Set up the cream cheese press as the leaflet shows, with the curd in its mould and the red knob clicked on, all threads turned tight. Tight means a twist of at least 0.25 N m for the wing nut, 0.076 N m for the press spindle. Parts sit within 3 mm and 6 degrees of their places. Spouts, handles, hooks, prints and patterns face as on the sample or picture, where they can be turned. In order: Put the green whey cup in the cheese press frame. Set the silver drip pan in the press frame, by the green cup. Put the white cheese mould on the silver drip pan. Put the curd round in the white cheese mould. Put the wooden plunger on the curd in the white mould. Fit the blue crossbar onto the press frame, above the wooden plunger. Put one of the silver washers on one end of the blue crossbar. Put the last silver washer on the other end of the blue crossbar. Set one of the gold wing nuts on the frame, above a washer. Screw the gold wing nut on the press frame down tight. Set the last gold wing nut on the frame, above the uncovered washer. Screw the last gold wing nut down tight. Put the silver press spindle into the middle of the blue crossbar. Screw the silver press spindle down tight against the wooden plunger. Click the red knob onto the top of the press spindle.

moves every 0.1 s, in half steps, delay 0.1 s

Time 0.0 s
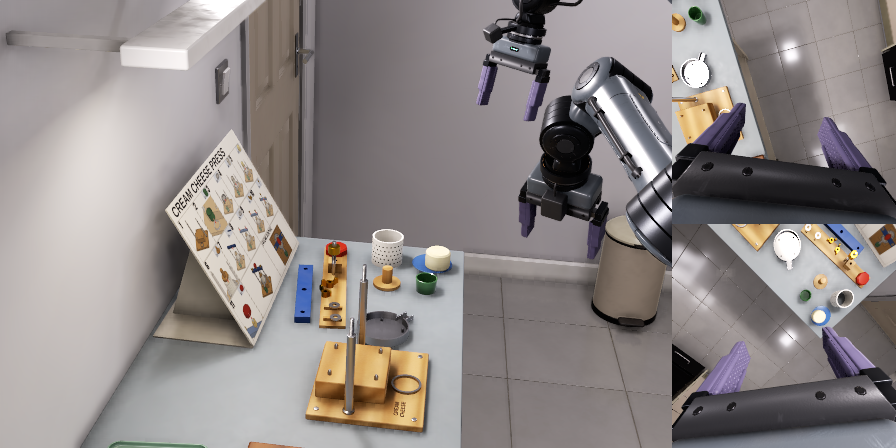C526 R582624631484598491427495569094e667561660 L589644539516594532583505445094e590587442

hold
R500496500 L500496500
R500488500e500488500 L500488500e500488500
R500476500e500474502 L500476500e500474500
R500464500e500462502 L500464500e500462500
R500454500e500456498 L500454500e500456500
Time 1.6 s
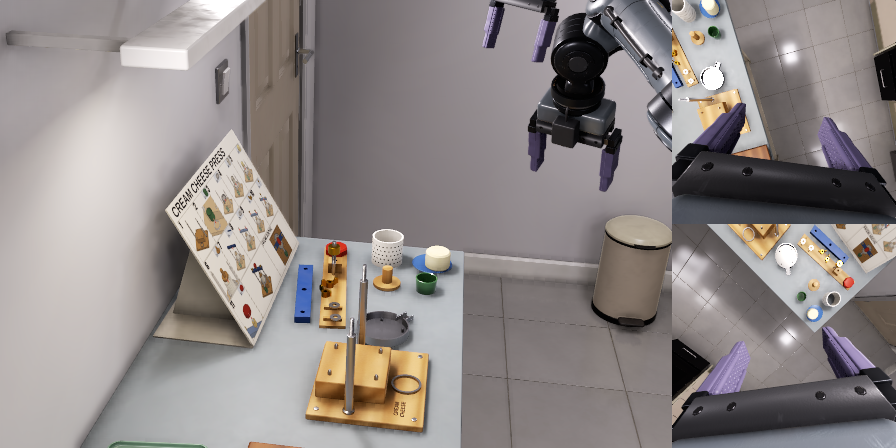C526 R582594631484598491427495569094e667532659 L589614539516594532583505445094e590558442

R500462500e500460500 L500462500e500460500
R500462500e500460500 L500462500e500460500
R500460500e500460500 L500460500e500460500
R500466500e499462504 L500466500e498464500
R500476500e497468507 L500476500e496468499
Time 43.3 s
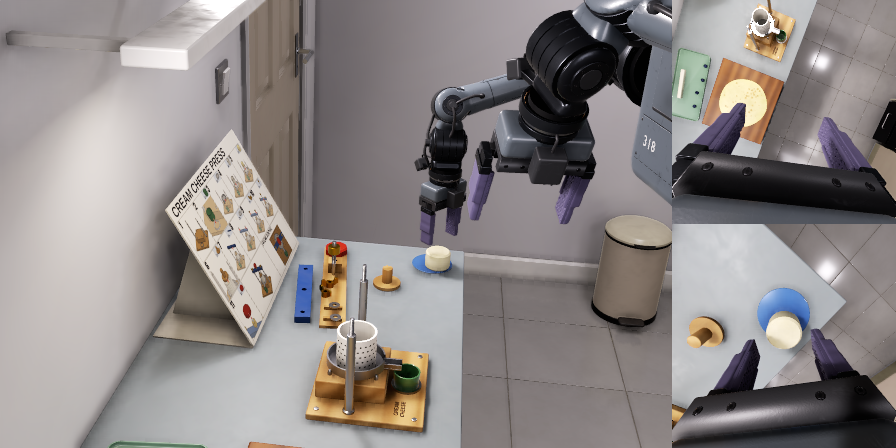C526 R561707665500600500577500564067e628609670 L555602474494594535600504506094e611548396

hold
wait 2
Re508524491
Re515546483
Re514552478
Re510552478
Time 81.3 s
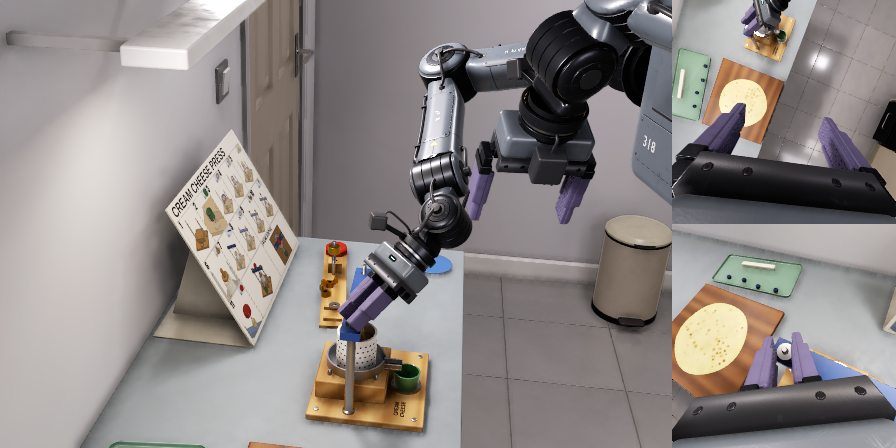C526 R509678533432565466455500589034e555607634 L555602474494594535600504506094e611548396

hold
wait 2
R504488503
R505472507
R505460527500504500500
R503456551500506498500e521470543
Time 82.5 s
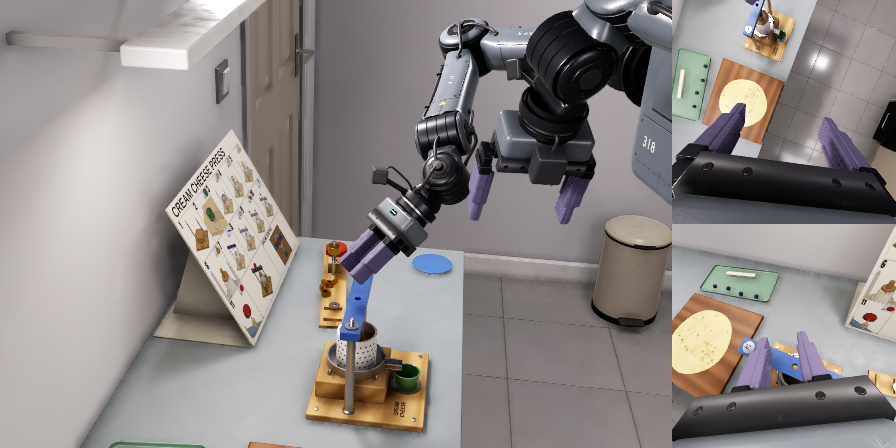C526 R509667557430566472463500593034e571597655 L555602474494594535600504506094e611548396

R493496601500508500500
R495504601500510500500
R496512599500510500500
R494528595500510500500
R493546590500510498500
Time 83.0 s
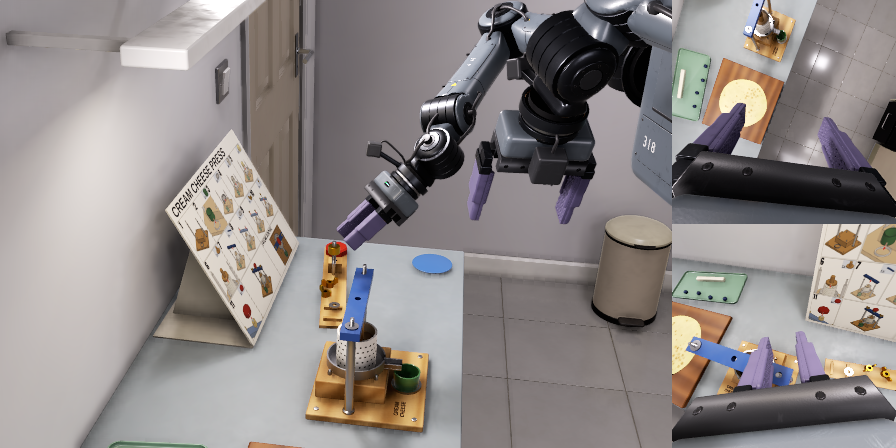C526 R508667585428566478471500596031e590592667 L555602474494594535600504506094e611548396

R495562579500510498500
R497572569500510500500
R499580561500510500500
R498584555500510500500
R497582550500508500500e480524488
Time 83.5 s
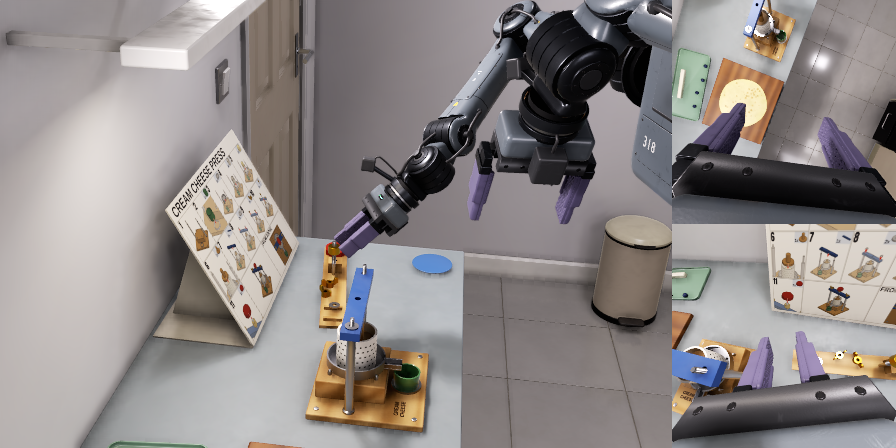C526 R507686605427567485480500598031e593596668 L555602474494594535600504506094e611548396

R497580548500508500500e478520488
R496574544502508500500
R497570536502506498500
R496552520500504500500
R495534507500504500500
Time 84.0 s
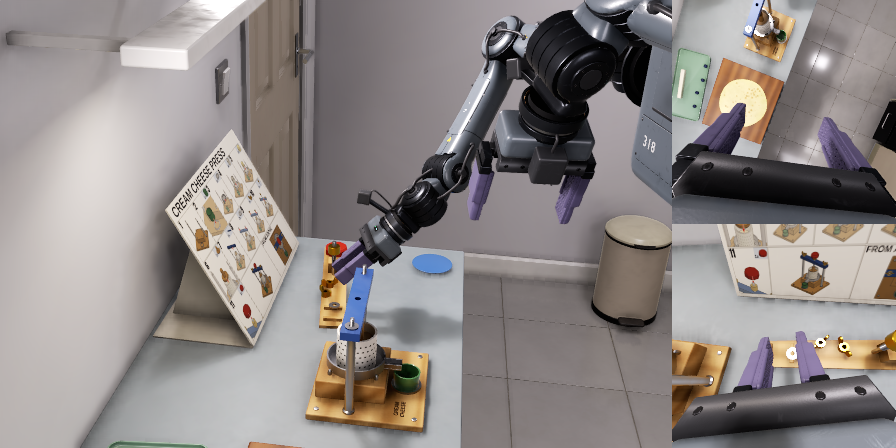C526 R506707616427567490486500599031e587603664 L555602474494594535600504506094e611548396

R498518500
R498504500
hold
hold
hold
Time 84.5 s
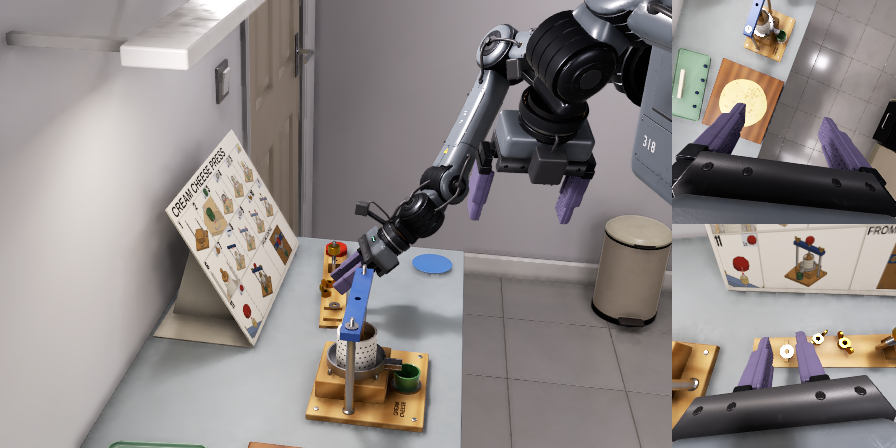C526 R505710616426567491488500599031e586604663 L555602474494594535600504506094e611548396

R498508500
R496518499
R494524497
R492528499498498500500
R492528499
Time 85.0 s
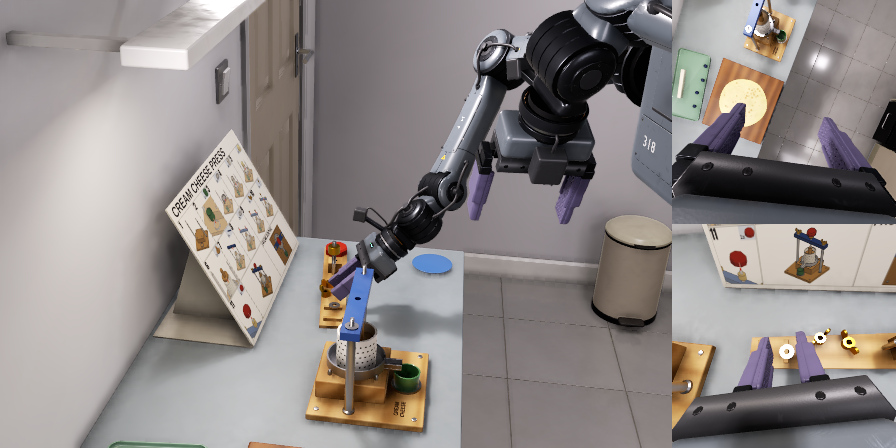C526 R504715616427567490487501599031e584607661 L555602474494594535600504506094e611548396

R494524499
R498520498
R498516502
R498510502
hold
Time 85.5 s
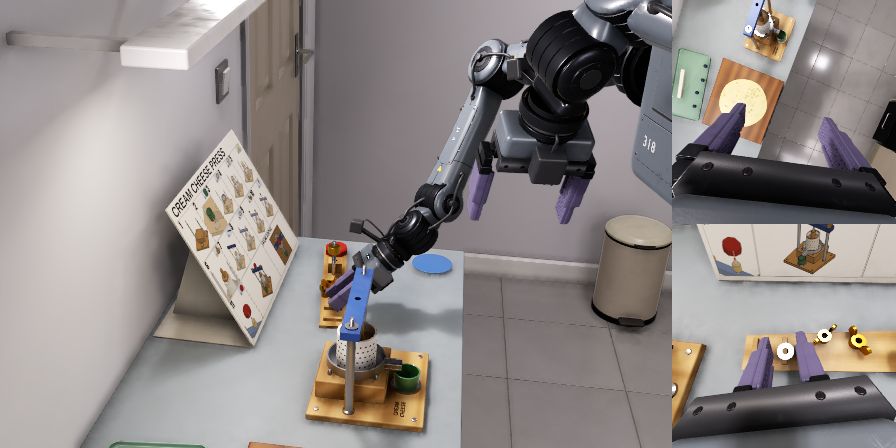C526 R503720616427567490487501599031e582611658 L555602474494594535600504506094e611548396

hold
R500500500500500500488
hold
hold
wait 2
R500500500500500500497
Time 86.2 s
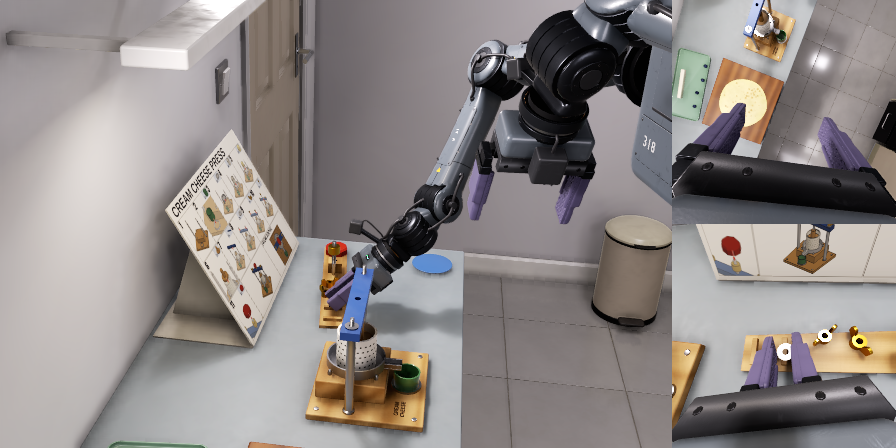C526 R503720616427567490487501599021e582611658 L555602474494594535600504506094e611548396

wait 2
R500484500
R500466498
R494442487
R487422471
R483410460500502500500e505458515
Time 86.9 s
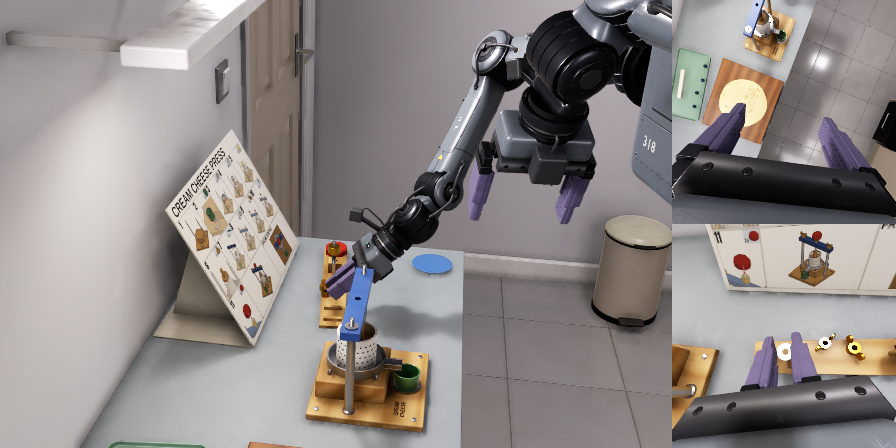C526 R501708613426567490487501599021e585605662 L555602474494594535600504506094e611548396

R482406454
R483408448
R491412441
R501422431
R512432423500502500500
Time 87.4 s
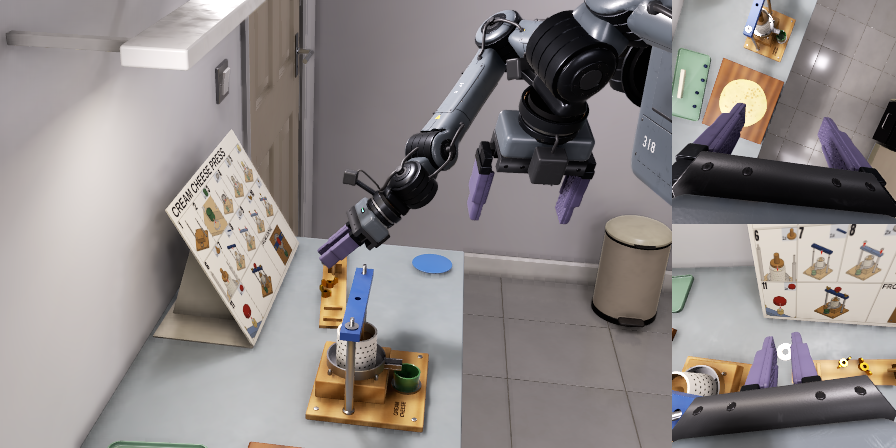C526 R499684598426567490488501599021e584597664 L555602474494594535600504506094e611548396

R531442420
R547450421
R561458434
R565470447
R544496470e487502492
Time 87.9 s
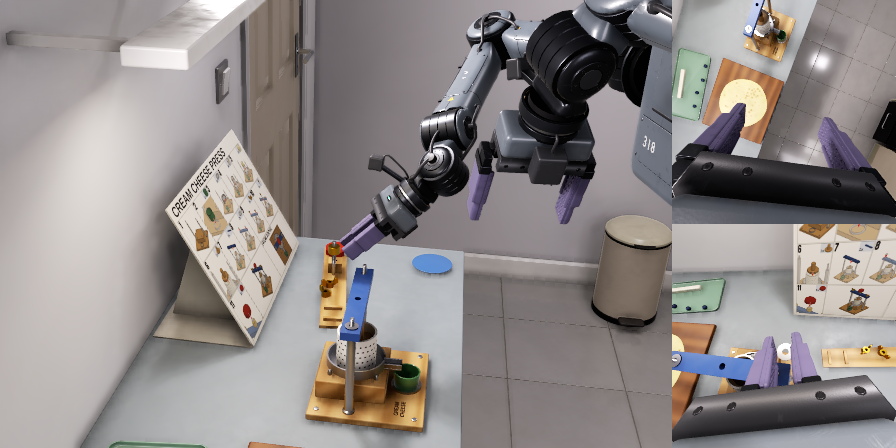C526 R512671579426567491489501599021e579597661 L555602474494594535600504506094e611548396

R521518486
R505516495
hold
hold
hold
hold
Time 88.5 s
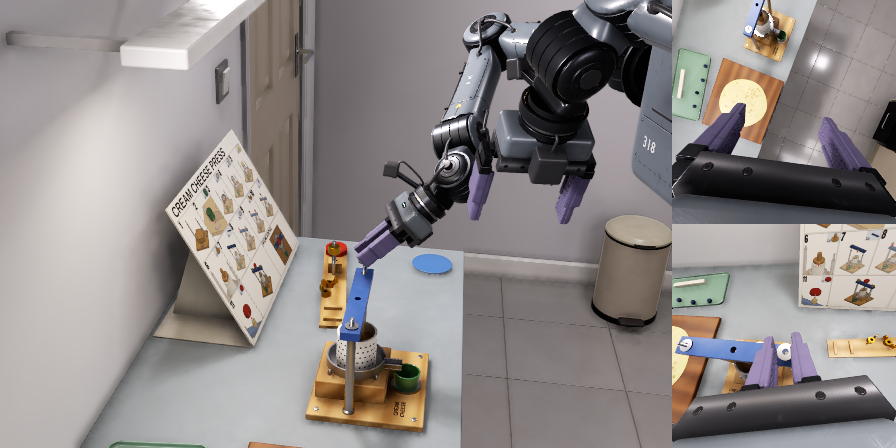C526 R515673577426567491488501599021e578598660 L555602474494594535600504506094e611548396

R500502500
R500506500
R500508500
R500508500
R500510500
R500512500
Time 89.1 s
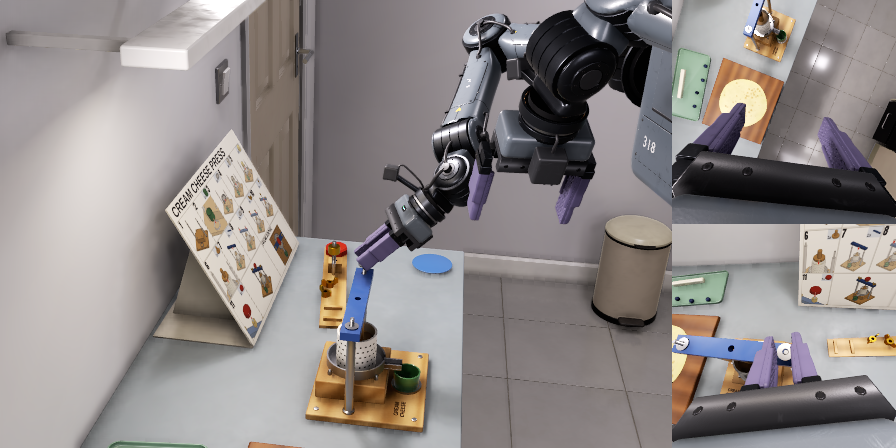C526 R515675577426567491489501599021e578599660 L555602474494594535600504506094e611548396

R500514500
R500512500
R500506500
R500502500
hold
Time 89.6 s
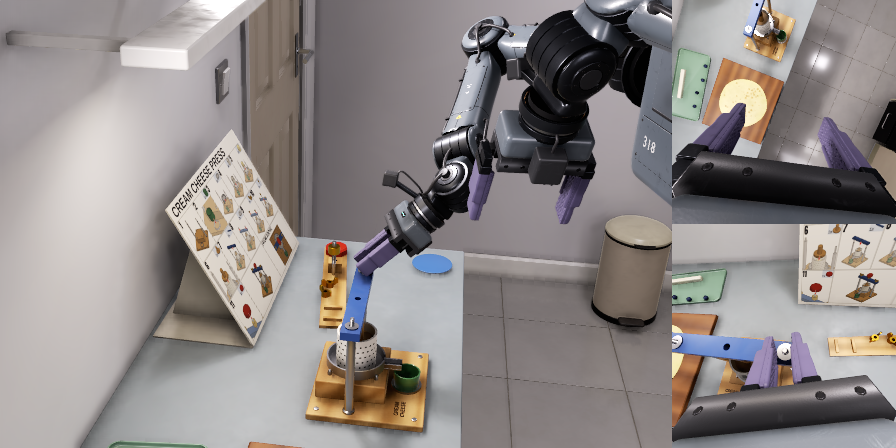C526 R515678577426567491489501599021e578600659 L555602474494594535600504506094e611548396

hold
R500500500500502500514
hold
R500500500500500500500
hold
hold
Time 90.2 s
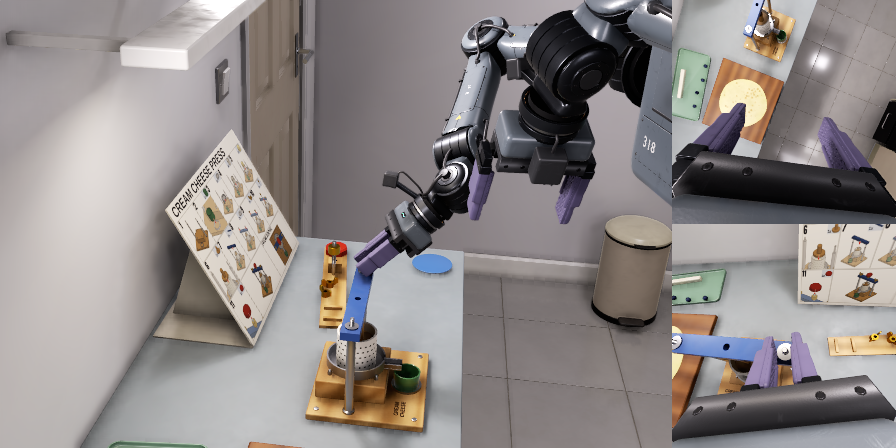C526 R515678577426567491489501599031e578600659 L555602474494594535600504506094e611548396

hold
hold
hold
R502484500
R502472500498502498500
R485478503494508491500
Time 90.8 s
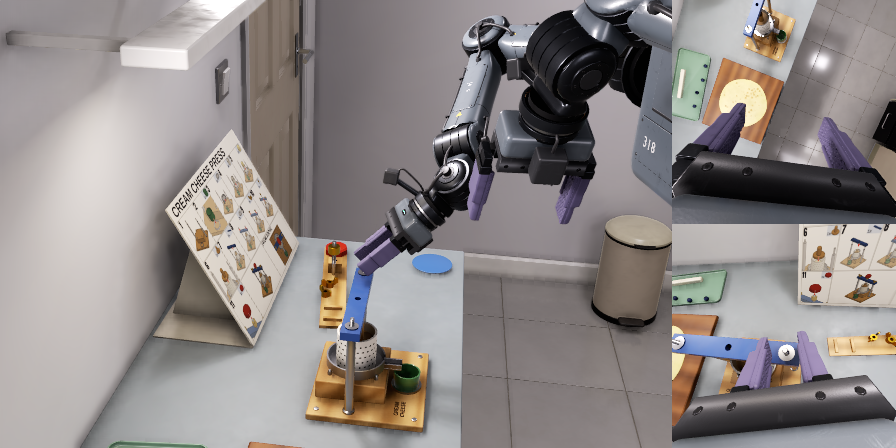C526 R515675577427567491490501599035e578599660 L555602474494594535600504506094e611548396

R463492511489514482497
R455508524486520477500
R457526537486524475500
R465540546489524473500
R470542551489526473500
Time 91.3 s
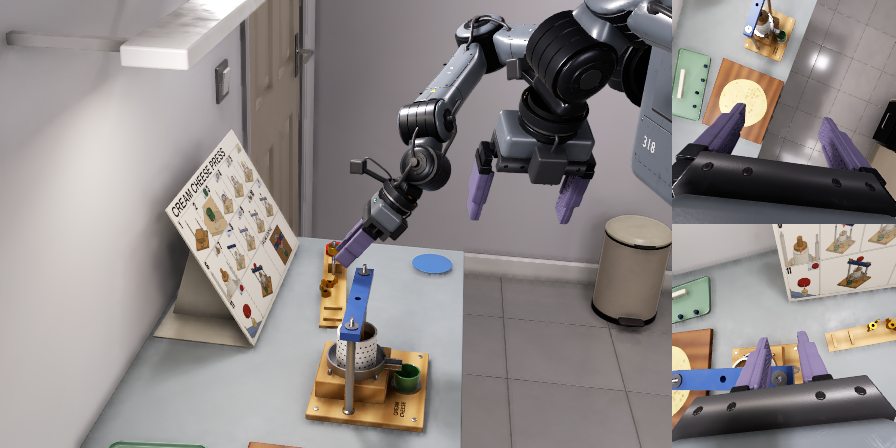C526 R505679584441580495509513599032e573598656 L555602474494594535600504506094e611548396

R475542556490528476500
R477544559490526476496
R478544561490526476500e489496492
R480542561492526476500e488500490
R480542561492526476500e486506487
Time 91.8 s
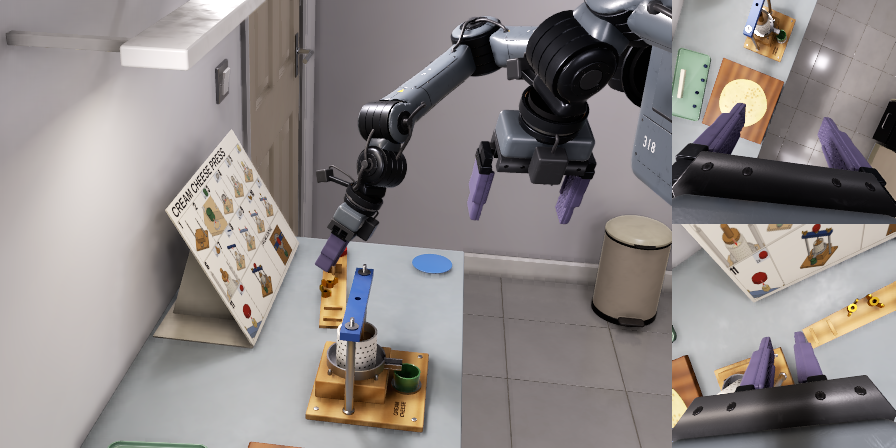C526 R498690601460592500538517591028e570598654 L555602474494594535600504506094e611548396

R485544560490526476500
R485540560490528476500
R489540561492528476497
R495538560494528477500
R505536560494528477500
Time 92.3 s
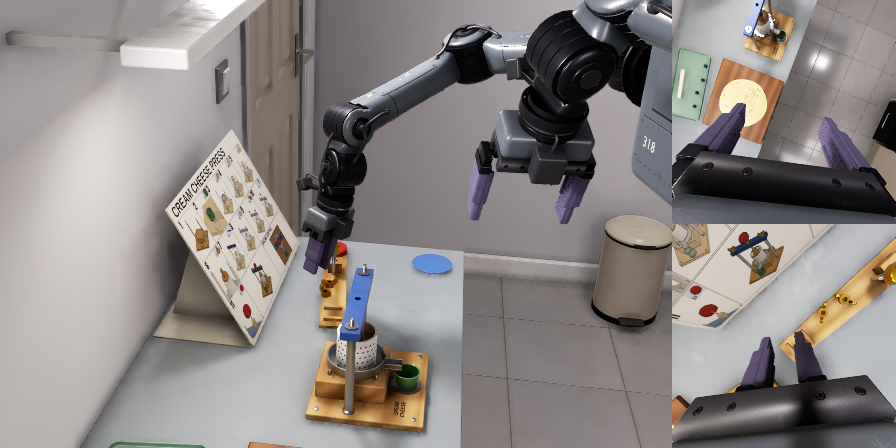C526 R495702617483598499563512576028e566602649 L555602474494594535600504506094e611548396

R520534559496528477500
R532536555500526478500
R528536538501520482500
R513534517502512488500
R504522503501506494500
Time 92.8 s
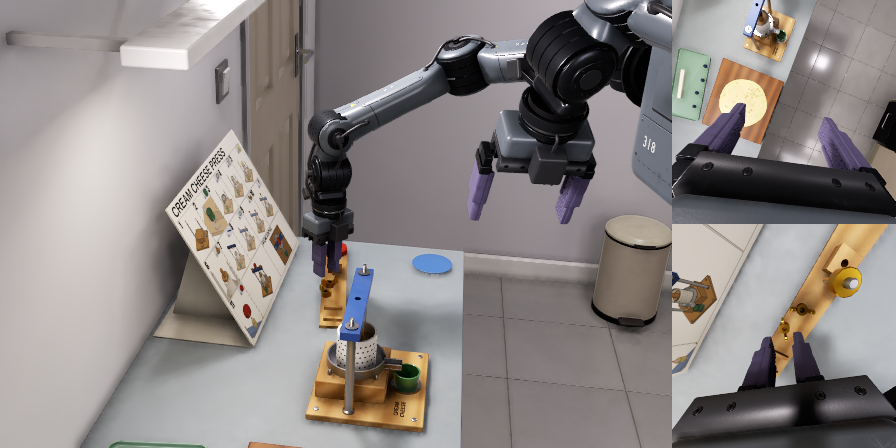C526 R500712629500600500579500561025e562606644 L555602474494594535600504506094e611548396

R500508500
hold
hold
hold
hold
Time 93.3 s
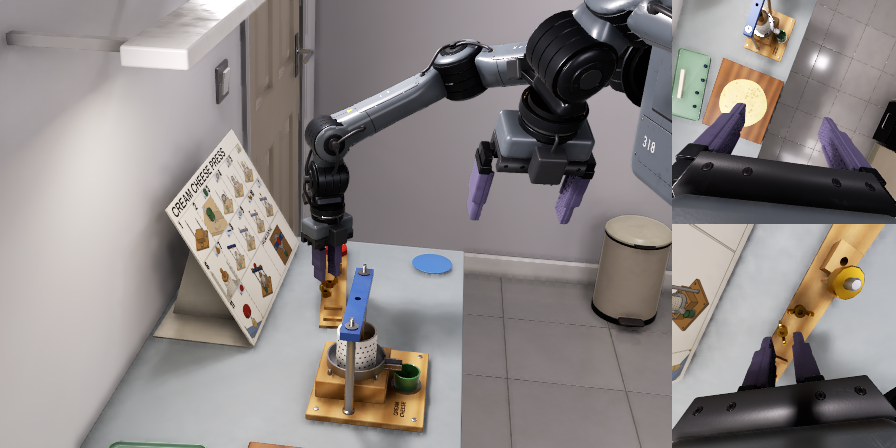C526 R500713629501600500580499561025e562607643 L555602474494594535600504506094e611548396

hold
R498514500500500502500
R498528500
R500534498500500502500
R500534500
R502532502
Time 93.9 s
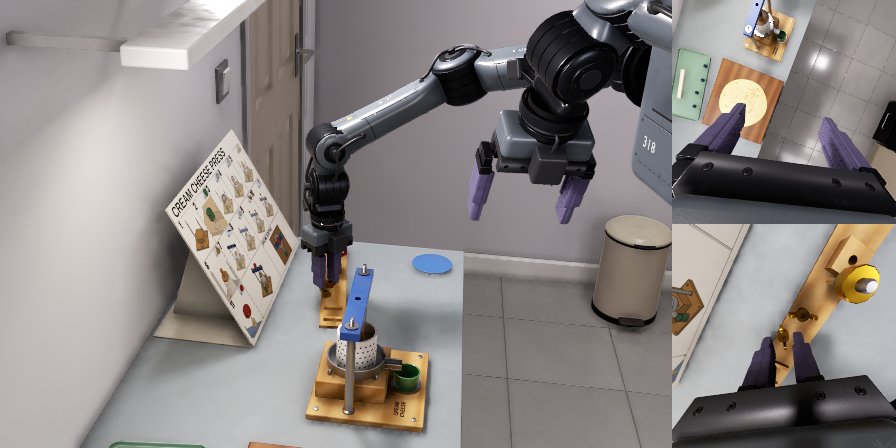C526 R500718629500600500580500561025e561610641 L555602474494594535600504506094e611548396

R500524500
R500514498
hold
hold
R498500502500500500482
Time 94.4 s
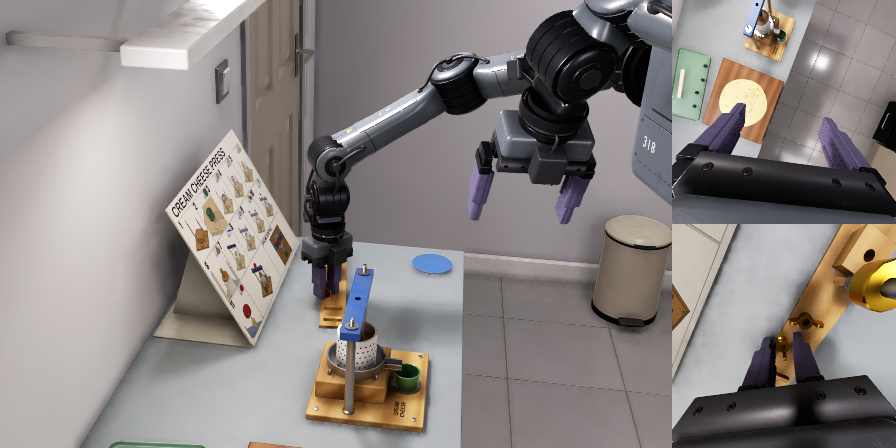C526 R500723629500600500580500561025e561612639 L555602474494594535600504506094e611548396

hold
hold
hold
hold
hold
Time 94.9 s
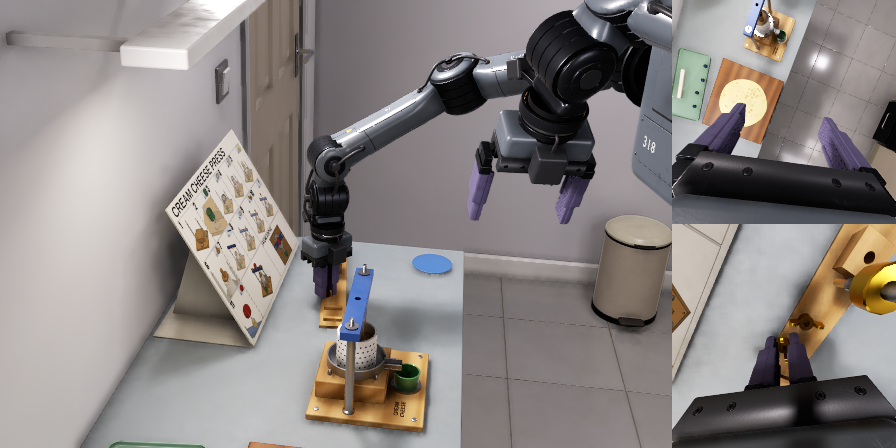C526 R500723629500600500580500561015e561612639 L555602474494594535600504506094e611548396

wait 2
R500484500
R499468496500496500500
R495450481500486500500
R493438460500476500500
R488432447500470500500
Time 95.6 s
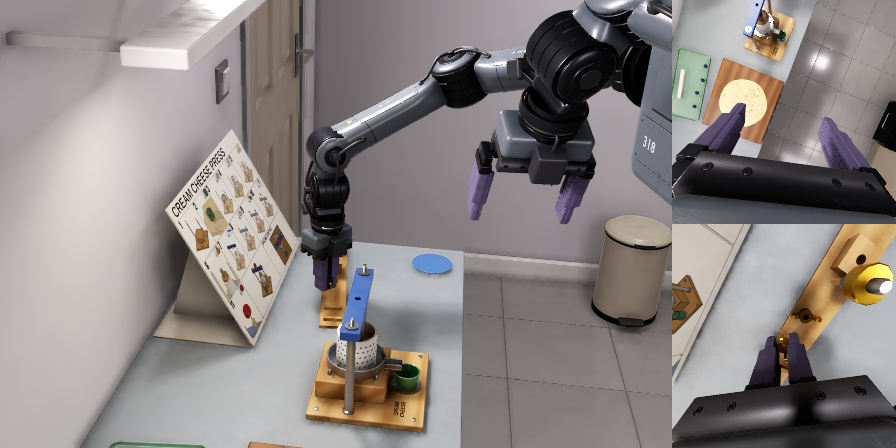C526 R499715626499600500575501566015e561607642 L555603474494594535600504506094e611548396

R486436443500466500500
R487438439500464500500
R487440439500464498500
R487442437500462498500e474468477
R488446435500462500500
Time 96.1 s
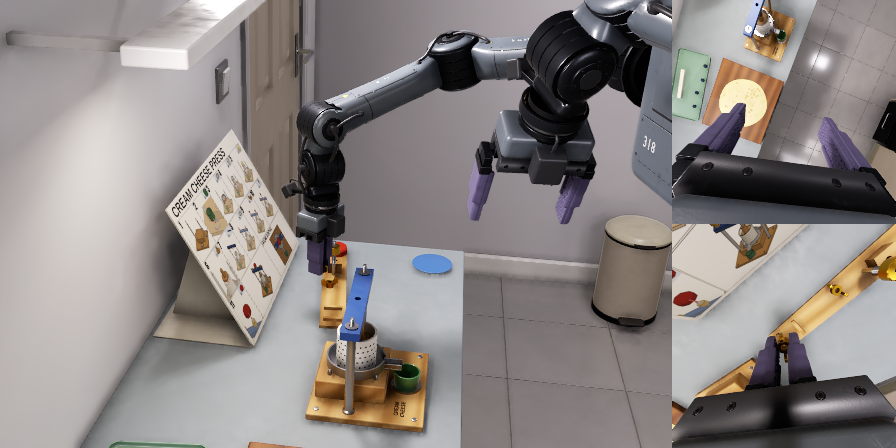C526 R496697610500600500549500587015e556599639 L555603474494594535600504506094e611548396

R492450433500464500500
R497456428500464500500e475470471
R500462425500464500500e474462467
R502466423500464500500e469460460
R505472420500464498500e470456452
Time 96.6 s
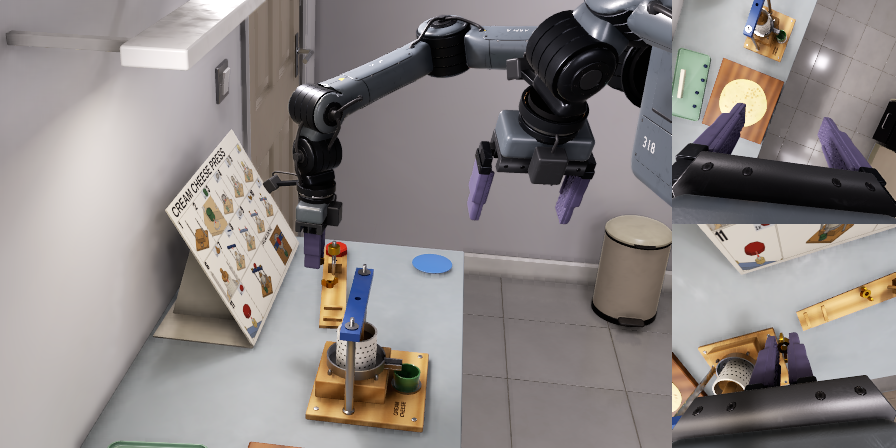C526 R495685590499600500516500599015e549590631 L555602474494594535600504506094e611548396

R508478416500464498500e473464448
R510478414498464500500e477462451
R513480417498464500500e478468453
R515478419500464500500
R520480416500464500500
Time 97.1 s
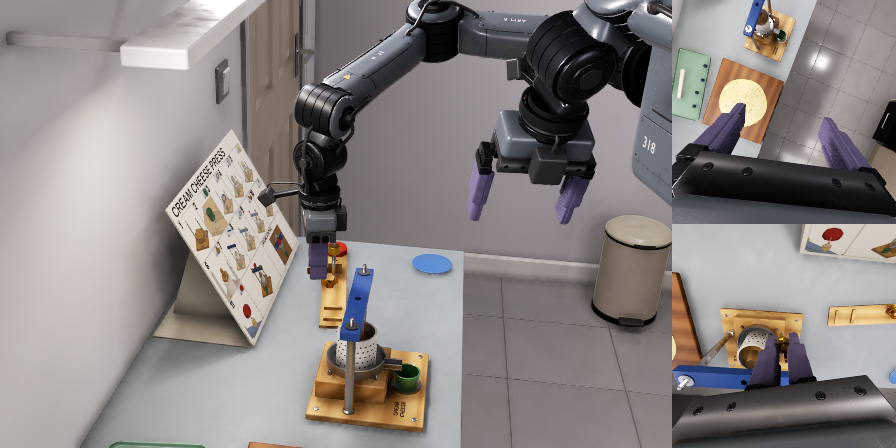C526 R497678568500600499482501598015e543581617 L555602474494594535600504506094e611548396

R525482419500464500500
R527480422500464500500
R531480420500464500500e490468445
R535482423500464500500e492462444
R534486427500464500500
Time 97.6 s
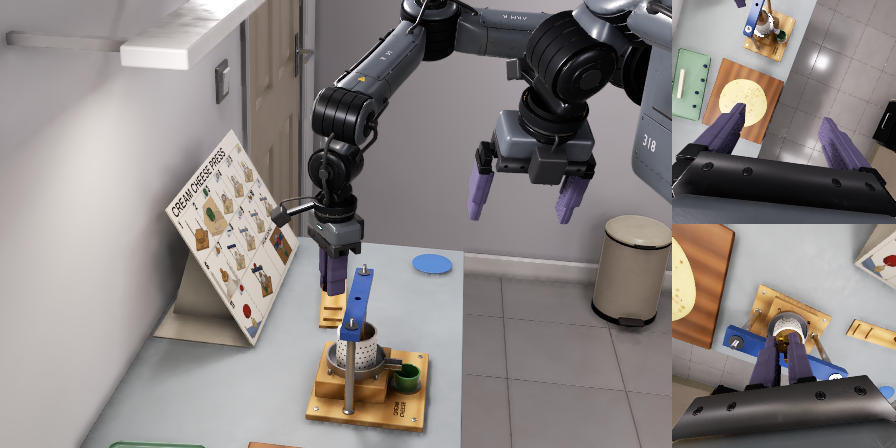C526 R505673545500600500449500586015e540575602 L555603474494594535600504506094e611548396

R531494435498468500500
R520508457498476500500
R510518481500486500500
R503514494
hold
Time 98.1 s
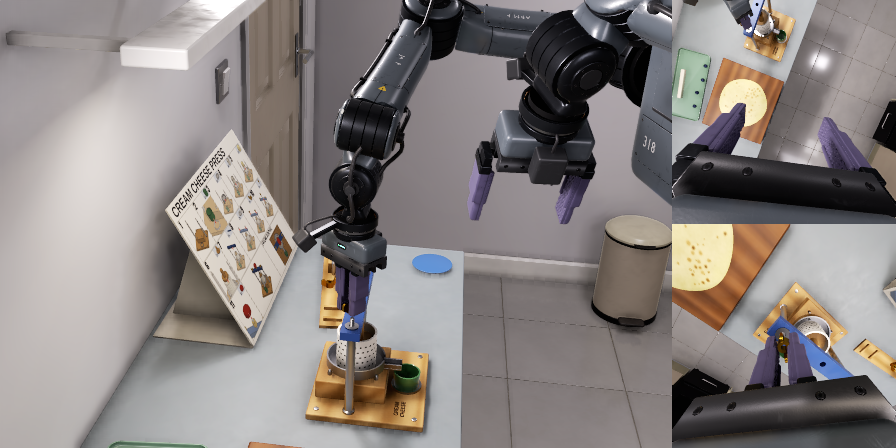C526 R510674534500600500431500572015e539575595 L555602474494594535600504506094e611548396

R500500500500500500500
R500500502
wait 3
R500502500
R500506500500500498500
R500508500
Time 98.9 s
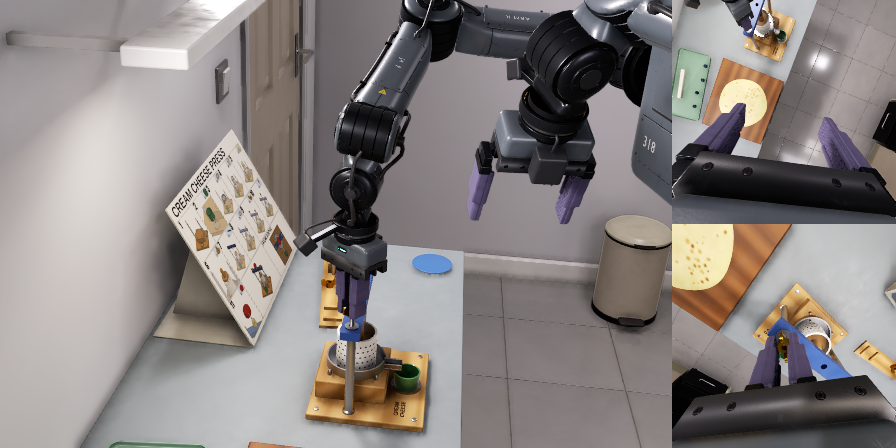C526 R510675534501600500431501572015e539576595 L555602474494594535600504506094e611548396

R500508500
R500510500
R500512500
R500514500
R500512500
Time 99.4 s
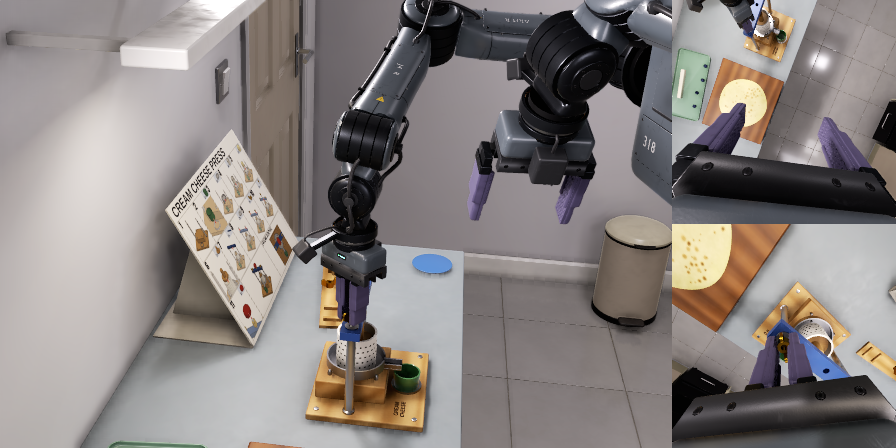C526 R511678534501600500431501572015e539578594 L555603474494594535600504506094e611548396

hold
hold
R498506500502544500500
R498506500502592500500
R498504500502608500500e499522504
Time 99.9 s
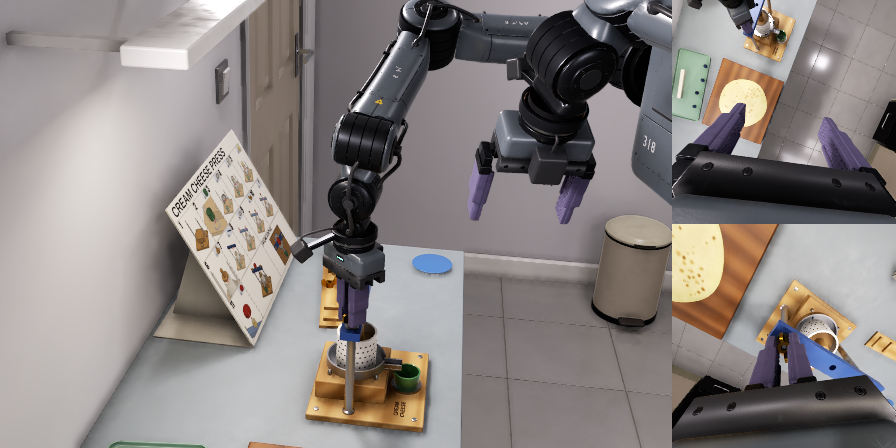C526 R511678534501600500458500591015e538581595 L555603474494594535600504506094e611548396

R498504500502610500500e498506502
R498504500502612502500e498496500
R498504500502612502500e500498498
R498504500502612500500e498500498
R498504498502604500529e499502496
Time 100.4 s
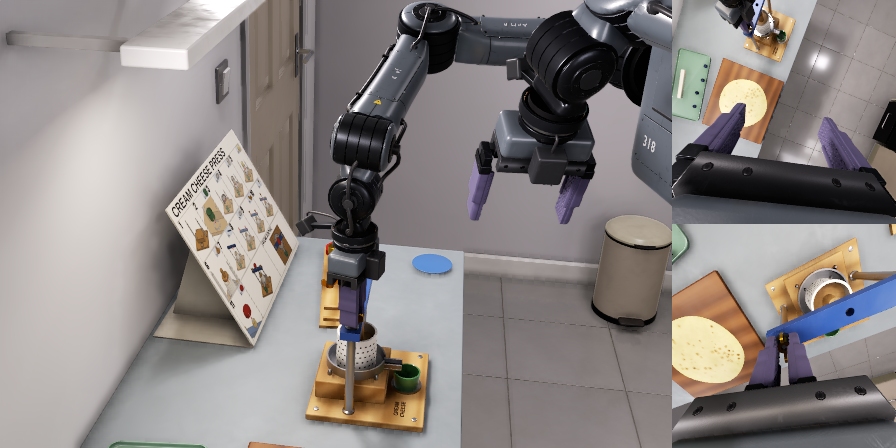C526 R511678534501600500557500582015e538581595 L555603474494594535600504506094e611548396

R498504498502564500500
R498504498500522500500
hold
hold
hold
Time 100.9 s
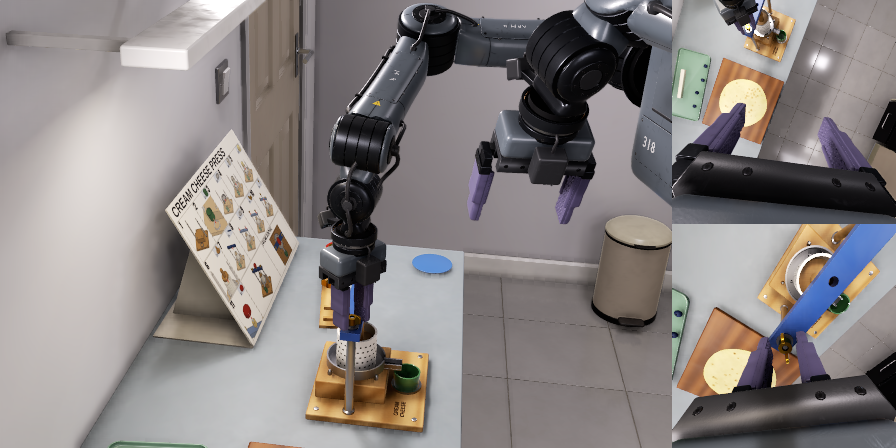C526 R510679533501600500578499563044e538582595 L555602474494594535600504506094e611548396

hold
hold
R500486500
R502476498e502474500
R504482489500490500500e501468484
R509494475500480500500e500480469
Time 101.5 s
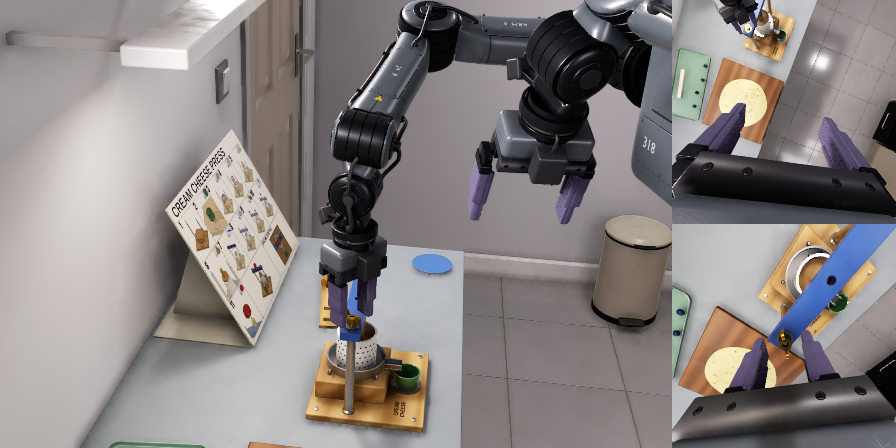C526 R511676533501600500577500564044e539577594 L555603474494594535600504506094e611549396

R509498461500478500500
R512504457500478500500
R503502462500476500500
R487500471500476500500
R473498481500478500500
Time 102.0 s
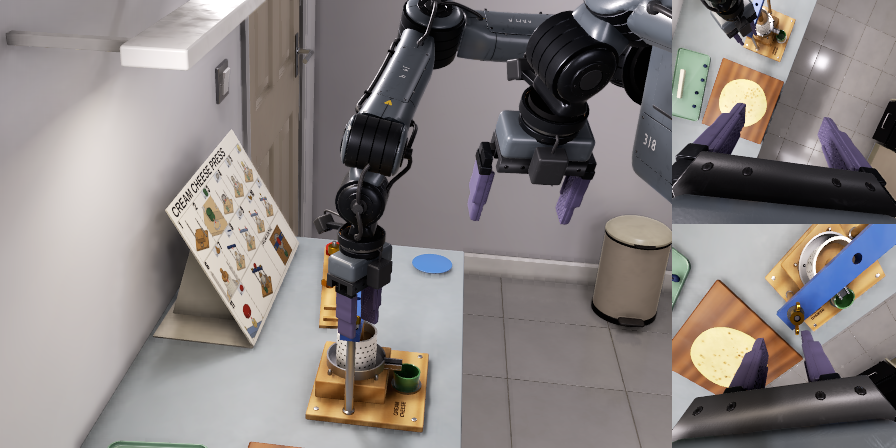C526 R512676524501600500561499579044e539576584 L555603474494594535600504506094e611548396

R465498491500478500500
R458500508500476502500
R457500521500476502500
R466500530500478500500
R480502533500478500500
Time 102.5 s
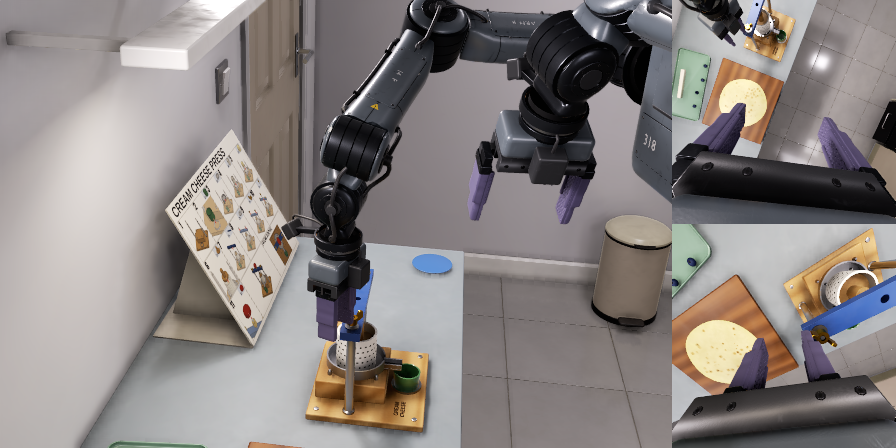C526 R502676525501600500543499590044e539575581 L555602474494594535600504506094e611548396

R496502534500478500500
R511500529500476500500
R528500524500476500500
R542500516500478500500
R554500504500478500500
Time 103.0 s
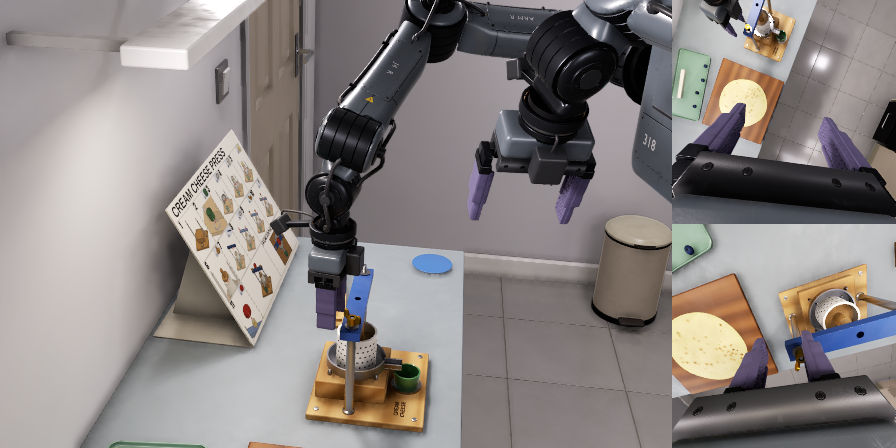C526 R505676532501600500522500598044e539572589 L555602474494594535600504506094e611548396

R558500495500476500500
R552500483500478498500
R541500475500478498500
R526500468498476500500
R512500468498476500500
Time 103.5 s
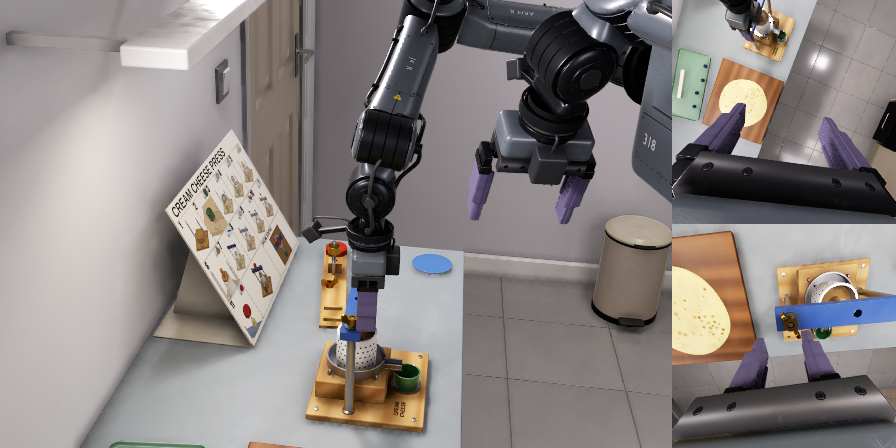C526 R518676529501600500500500600044e539571589 L555602474494594535600504506094e611548396

R493500470500478500500
R477500471500478500500
R461500479500478500500
R456500488500476500500
R455500500500476500500
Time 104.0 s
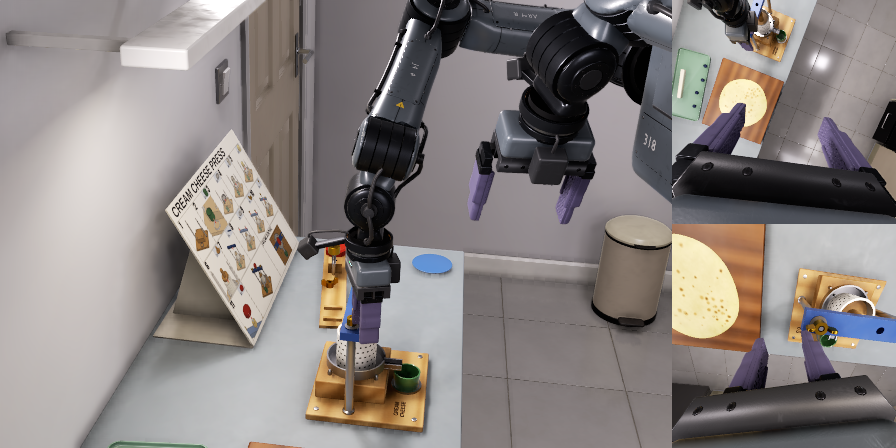C526 R513676522501600500478500598044e539571580 L555603474494594535600504506094e611548396

R463500511500478500500
R475502524500478500500
R488500530500476502500
R505500538500476502500
R521500539500478500500
